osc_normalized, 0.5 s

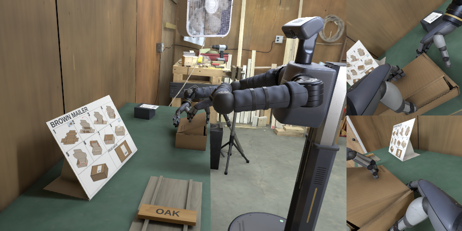R 583 -139 56, -46 54 -71, 77 64 -1, 96, tips 15 -12 123, 21 106 124, 4 107 125, -13 107 122, -28 105 102. L 504 -36 115, 7 0 -100, -99 -9 -7, 77, tips 17 -2 125, 21 -93 125, 4 -94 125, -13 -94 122, -28 -94 107. Base. Camera 417 1315 579, 16 -94 -31, -98 -19 6

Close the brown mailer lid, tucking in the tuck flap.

[0.000, 0.000, 0.000, 0.000, 0.000, 0.000, -1.00, 0.000, 0.000, 0.000, 0.000, -0.011, 0.005, 0.000, 0.000, 0.000, 0.000, 0.000, 0.000, 0.000, 0.000, 0.000, -0.031, -0.005, -0.118, -0.019, 0.272, -0.002, -0.50, -0.013, 0.027, -0.009, 0.001, -0.003, -0.001, 0.001, -0.004, -0.005, 0.000, 0.005, 0.000, -0.001, -0.002, -0.004, 0.000, 0.000, 0.000]
